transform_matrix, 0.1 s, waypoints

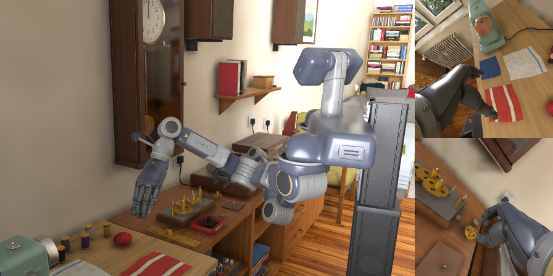R 504 -438 91, 30 -16 -94, 95 -6 32, 28, tips 15 25 125, 23 68 126, 6 68 125, -10 40 66, -22 39 60. L 533 210 248, 12 -11 -99, 3 -99 11, 96, tips 15 12 123, 21 -106 124, 4 -106 125, -13 -107 122, -28 -104 102. Base. Camera -1 1128 709, 34 -91 -24, -94 -35 2
right matrix: 0.106 0.947 0.303 0.504 0.986 -0.061 -0.155 -0.438 -0.129 0.315 -0.940 0.091; gripper: 0.028; thumb: 0.015 0.025 0.125; index: 0.023 0.068 0.126; middle: 0.006 0.068 0.125; ring: -0.010 0.040 0.066; little: -0.022 0.039 0.060
left matrix: 0.993 0.027 0.118 0.533 0.039 -0.994 -0.106 0.210 0.114 0.110 -0.987 0.248; gripper: 0.096; thumb: 0.015 0.012 0.123; index: 0.021 -0.106 0.124; middle: 0.004 -0.106 0.125; ring: -0.013 -0.107 0.122; little: -0.028 -0.104 0.102
base: 0.000 0.000 0.000

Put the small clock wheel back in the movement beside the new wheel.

right matrix: 0.098 0.967 0.233 0.511 0.990 -0.071 -0.121 -0.441 -0.100 0.243 -0.965 0.086; index: 0.023 0.069 0.126; little: -0.021 0.039 0.060
left matrix: 0.993 0.026 0.118 0.532 0.039 -0.994 -0.107 0.210 0.114 0.110 -0.987 0.248
